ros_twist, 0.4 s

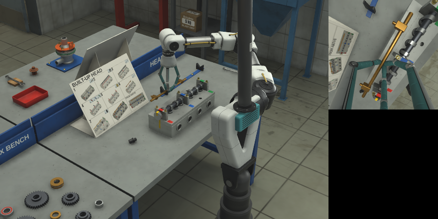R 599 -205 160, 0 0 -100, -100 -8 0, 7, tips 0 -13 199, 5 6 198, -5 6 198. Base. Camera -824 1310 1388, 58 -60 -54, -73 -69 -2

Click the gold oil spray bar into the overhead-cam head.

twist: {linear: {x: -0.077, y: -0.188, z: 0.035}, angular: {x: 0.00, y: 0.00, z: 0.00}}
gripper: {position: 0.000}
thumb: {thumb_x: 0.000, thumb_y: 0.000, thumb_z: 0.000}
index: {index_x: 0.000, index_y: 0.000, index_z: 0.000}
middle: {middle_x: 0.000, middle_y: 0.000, middle_z: 0.000}
cmd_vel: {linear: {x: 0.000, y: 0.000}, angular: {z: 0.000}}
